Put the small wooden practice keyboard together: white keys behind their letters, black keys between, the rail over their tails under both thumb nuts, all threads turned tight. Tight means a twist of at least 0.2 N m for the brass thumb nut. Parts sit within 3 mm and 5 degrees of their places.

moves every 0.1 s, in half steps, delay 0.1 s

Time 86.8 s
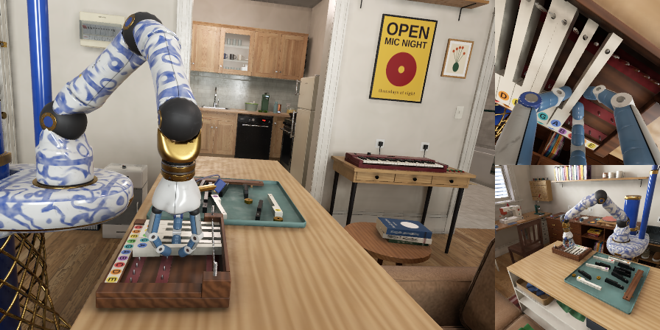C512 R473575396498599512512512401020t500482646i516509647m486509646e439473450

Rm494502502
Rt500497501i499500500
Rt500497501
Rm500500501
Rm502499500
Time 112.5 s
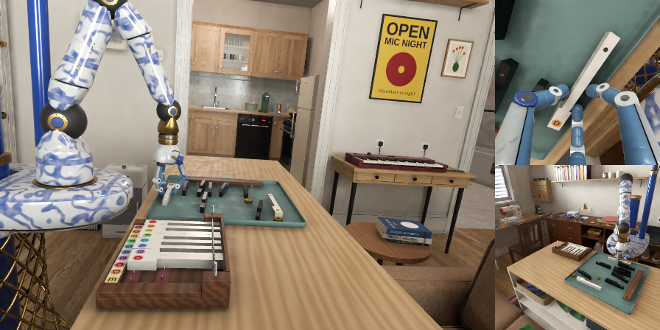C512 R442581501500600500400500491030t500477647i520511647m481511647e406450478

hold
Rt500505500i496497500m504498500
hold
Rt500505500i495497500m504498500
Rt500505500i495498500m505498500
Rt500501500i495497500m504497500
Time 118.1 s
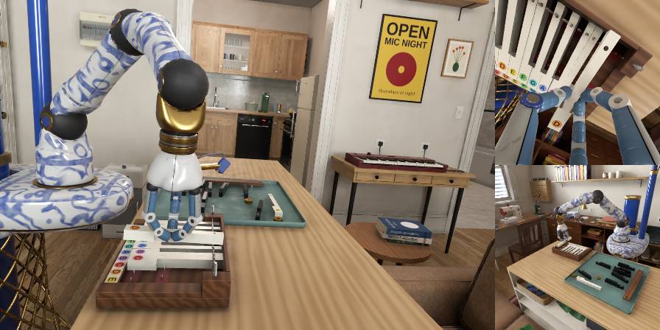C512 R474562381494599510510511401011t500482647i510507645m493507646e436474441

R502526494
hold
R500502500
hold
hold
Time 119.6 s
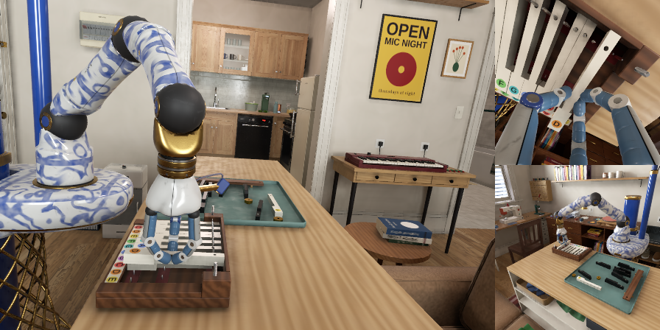C512 R475570379496599509511510401010t500482647i509507645m493507645e438478438

R499518502500500497500
R497520503501502496500
R496520502500502494500
R498518499500500494500
R500512500
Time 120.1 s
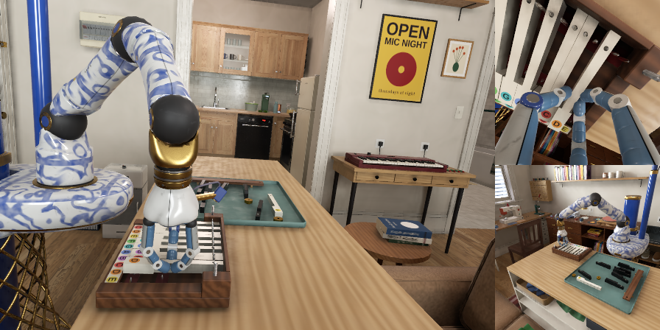C512 R474575379499600509510509401010t500482647i509507645m493507645e438478437

hold
hold
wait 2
Rt500503499i499498500m502497499
Rt500501500i499500500m501500500
Rt500499500i501500500m499500500
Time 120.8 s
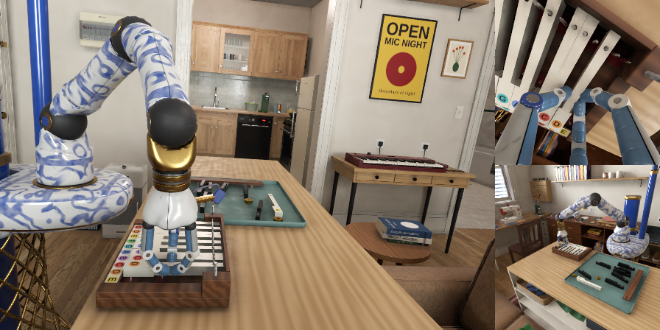C512 R474575379500600509511509401011t500482647i509507645m493507645e437478437

Rt500498500i502501500m498501500
Rt500497500i503501500
Rt500497500i503501500m497501500
Rt500496500
Rt500496500
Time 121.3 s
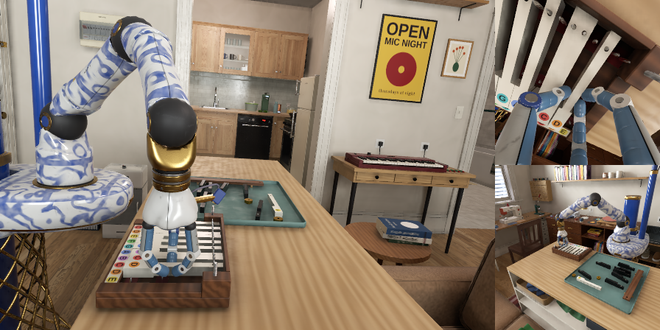C512 R474575379500600509511509401015t500481647i512509645m491509646e437479437

Rt500495501
hold
hold
Rt500495502
Rt500494502
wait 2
R500486503t500491501i504502500m493503500
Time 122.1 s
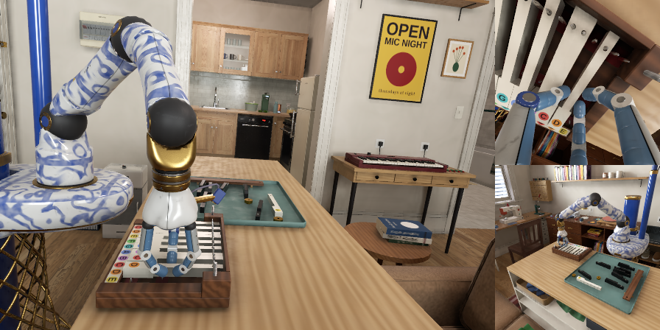C512 R474575379500600509511509401018t500479646i513509645m490510646e437479436

R500470503t500490501i505502501m492502500
R500456503i506502501
R502448504t500499500i504501501m495500501
R508442518t500506500
R520442538500496500500
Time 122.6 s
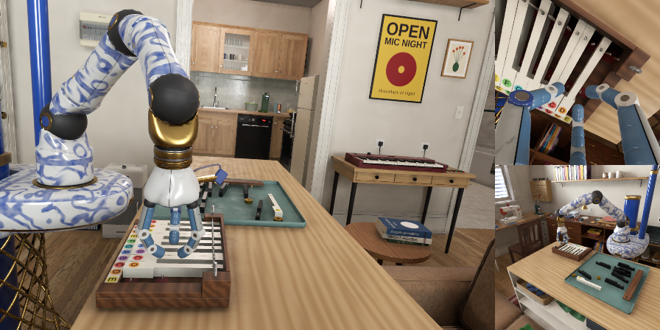C512 R475565380500600509511509401033t500471647i519511646m481511646e435475439

R536462568500488500500t500505499
R548482594501478498500
R556496609500464497500
R558500613497452497500
R559502615495444496500
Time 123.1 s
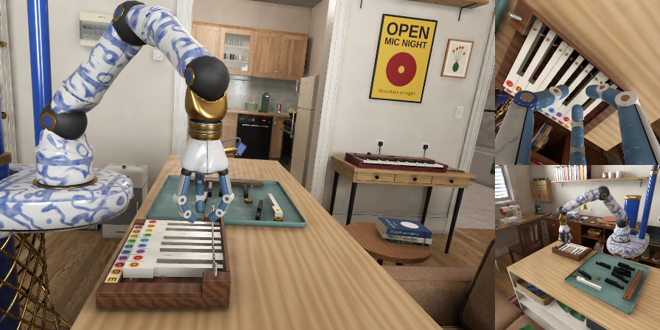C512 R486557402500600508531508405029t500477646i519511646m481511647e433468450

R559502615497442497500
R559502615498442496500
R560502615497442497500
R559502615497442497500e510504546
R558502613497442497500
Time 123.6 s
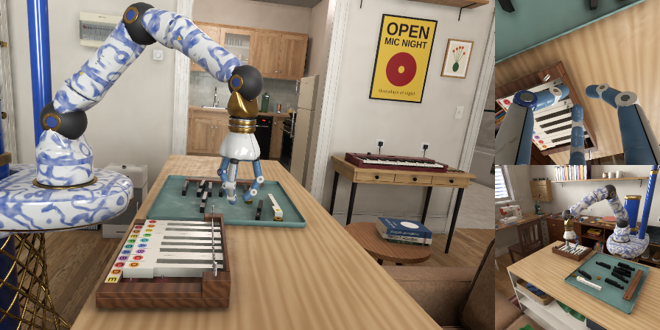C512 R501557432500600504575503434029t500477646i519511646m481511647e434466463

R559502615497442497500
R559502615498442499500
R558504613498442499500
R558504613498444499500
R559502615497448497500
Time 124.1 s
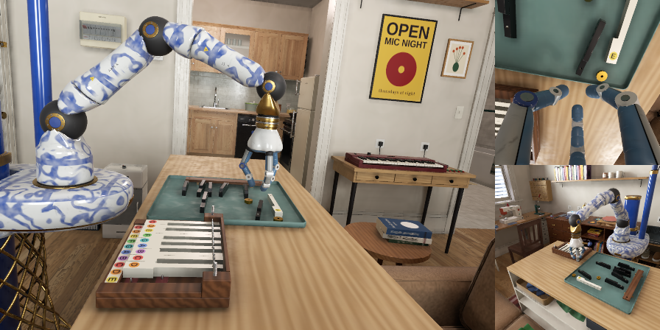C512 R516557463499600501598501481029t500477646i519511646m481511647e439471473

R558504613498456499500
R553514604498470499500
R546530587498482499500
R531548559
R517558533501498498500
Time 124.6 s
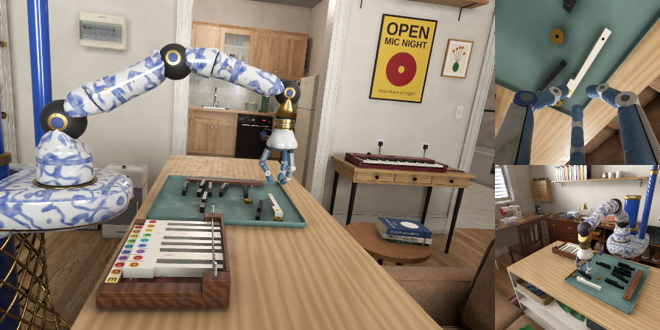C512 R530561489499600499599501511029t500477646i519511646m481511647e449485483

R507556514
R502544504
R498526499
hold
hold
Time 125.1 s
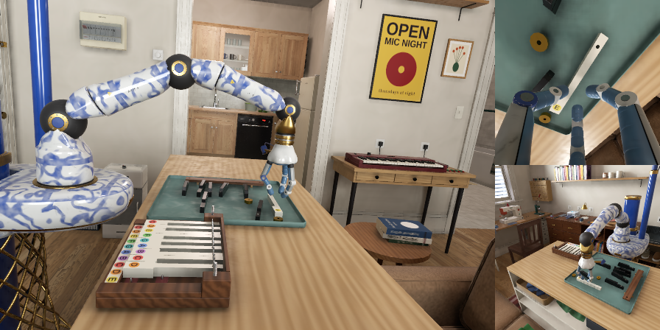C512 R531572492499600499599501511029t500477646i519511646m481511647e452491485

hold
R500518500
R500532500501500498500
R500538500
R498534499
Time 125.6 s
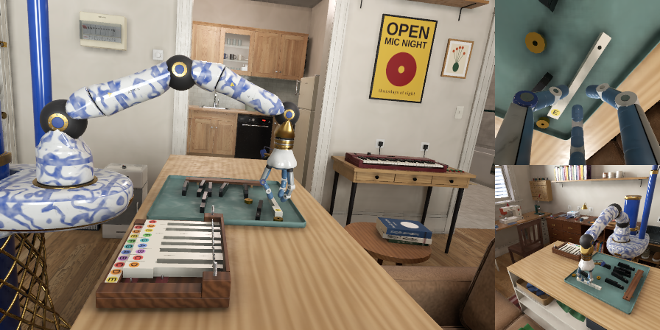C512 R531576492500600500599500511029t500477646i519511646m481511647e453491485

R498528499
R500518500
R500510500
hold
hold
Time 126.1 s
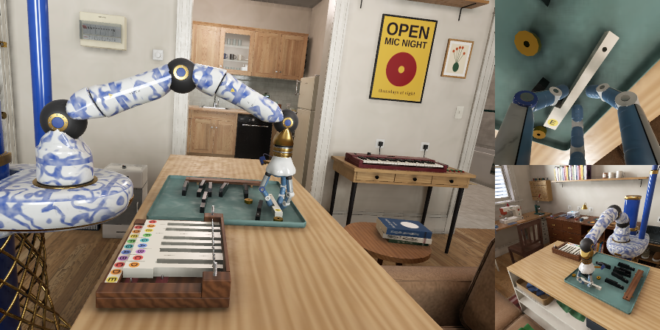C512 R531581492500600500599500511029t500477646i519511646m481511647e454493485

Rt500502500i499499500m502499500
Rt500504500i497498500m504498500
hold
Rt500504500i497498500m505498500
Rt500504500i497498500m504498500
Rt500504501i497498501m504497500
Rt500499500i497498500m500499499
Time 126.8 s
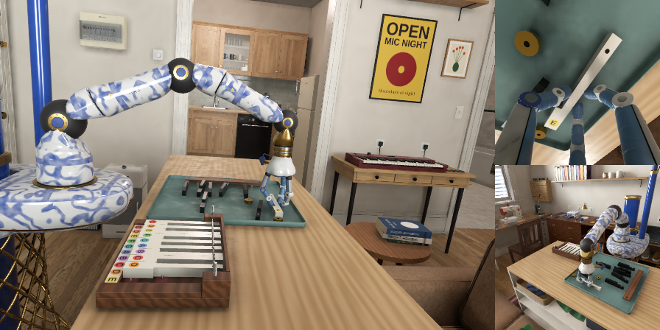C512 R531581492500600500599500511020t500482647i516509646m485509647e454493486

Ri496497500
Ri495497499m500500499
Ri495497500
Ri495497500m499500501
Ri495496500
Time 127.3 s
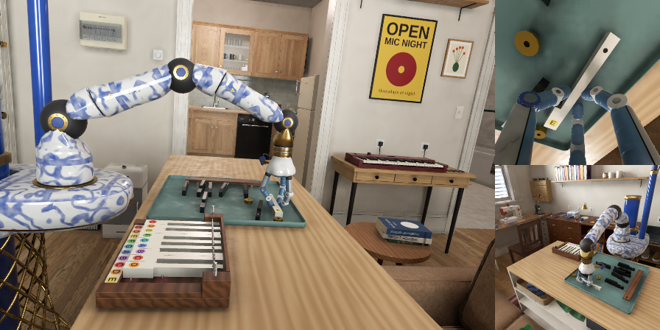C512 R531581492500600500599500511017t500480647i511507647m486508646e454493486

Rt500504499i497497498m503498499
Rt500507497i494495495m507496496
hold
R500496500t500507497
R500490500i496494497m502498499
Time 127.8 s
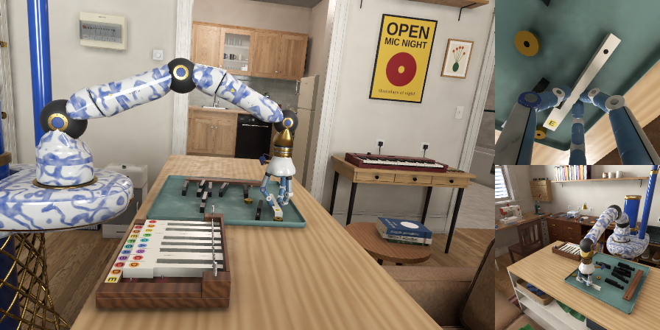C512 R531581492500600500599500511012t500481646i508506646m489507645e454493486

R500478500t500506498m501497500
R500468500i497494498
R500460500
R500458500
R500474500t500507497i497493497
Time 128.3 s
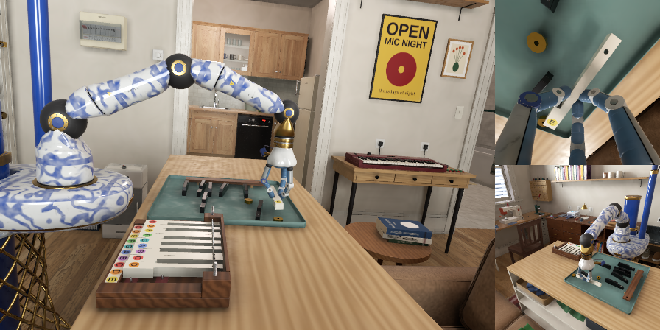C512 R531573492500600500599500511011t500481647i507506646m490506645e452491485

hold
hold
hold
R498482499
R495460493i498493497m500497499
R485442468500502500500
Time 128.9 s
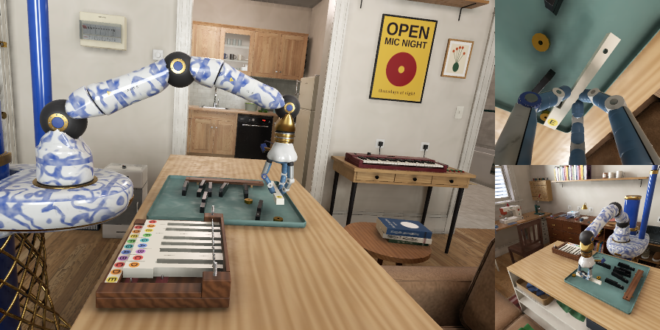C512 R531569492500600500599500511011t500481647i507506646m490506645e452489485

R473440442502506501500
R458460411502516501500i495496497m503498498
R448484389500528503500
R443498379500542503500e463452466
R443500377502552504500
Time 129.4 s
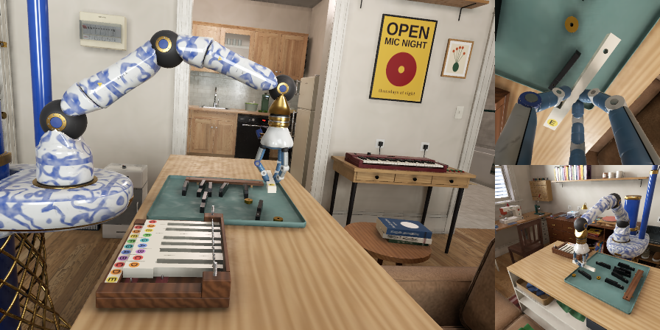C512 R523557475500600501600500500011t500481647i507506646m490506645e444476477

R441502378502556504500
R443502377502558504500
R443502377502558504500
R443502377499558504500t500506498i496494497m502497499
R441502378499558504500
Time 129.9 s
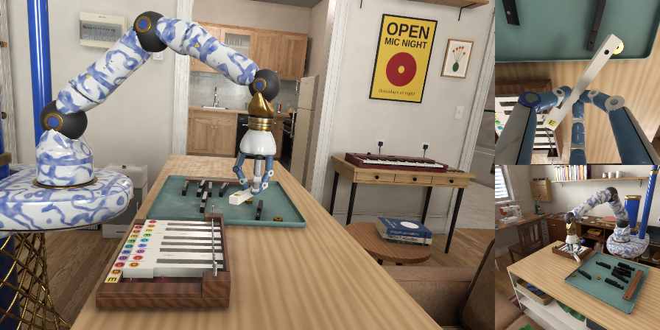C512 R508557442498600503587503452010t500481646i507507646m491507644e437469467

R443502379500558506500
R443502377500558506500
R443502377499558504500
R443500379499558504500
R443502379498556506500
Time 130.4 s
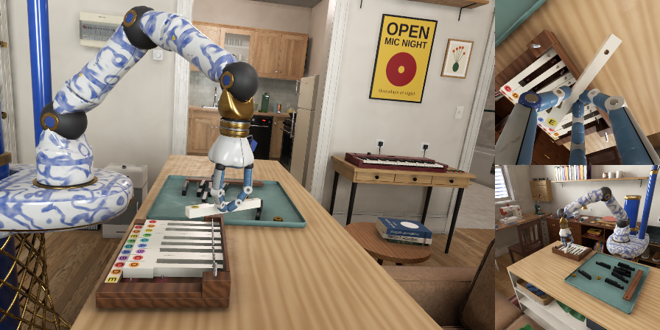C512 R493557410496600505550506414010t500481647i506506646m491506645e436469455

R444504378498548506500i497493497
R446506382499536504500
R451518397499522502500
R461534419499512502500
R477542451
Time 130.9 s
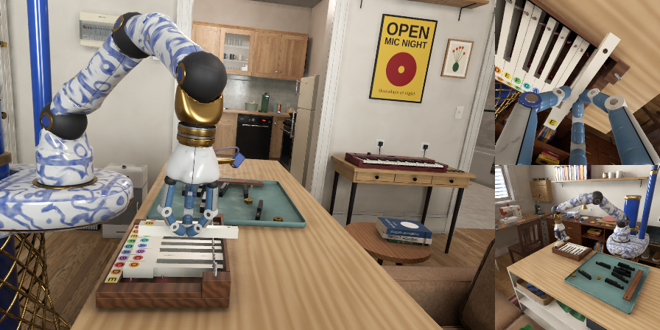C512 R479558379495600507514507401010t500481647i507506646m491506645e437477439

R490540478
R497526495
hold
hold
hold
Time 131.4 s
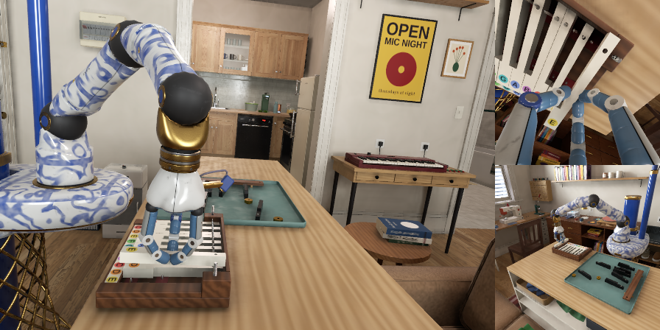C512 R476566372494600506512507401010t500481647i507506646m491506645e438481434

R500506500503500500500t500507497i497494497m501497499
R500510500506500500500
R501510498506500500500
R501508498
R500510500
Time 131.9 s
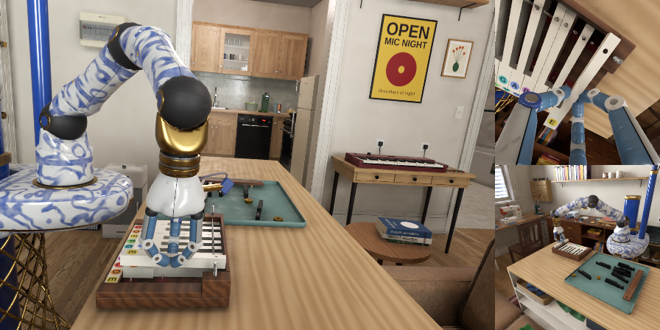C512 R476567372494599509512510401010t500481647i507506645m491506645e438482432

R499512502
R500514500
R500514500
R500514500
R499516502
